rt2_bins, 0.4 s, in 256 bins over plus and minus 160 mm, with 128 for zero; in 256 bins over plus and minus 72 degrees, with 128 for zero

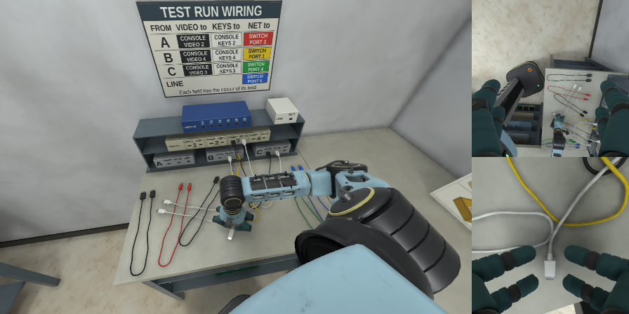R 336 -212 28, 2 -3 -100, -80 -60 0, 26, tips 19 -21 109, 19 21 109, -19 21 109, -19 -21 110. L 500 277 574, 0 0 -100, 91 -43 0, 112, tips 19 66 131, 19 -66 131, -19 -66 131, -19 66 131. Base. Head -38 45. Camera 117 -51 647, 56 -44 -71, -62 -79 0

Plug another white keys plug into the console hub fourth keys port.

0 129 128 120 126 126 128 204 128 130 127 128 125 127 128 125 127 128 131 126 128 128 128 128 128 128 0 128 128 128 128 128 128 128 128 128 128 128 128 128 128 128 128 128
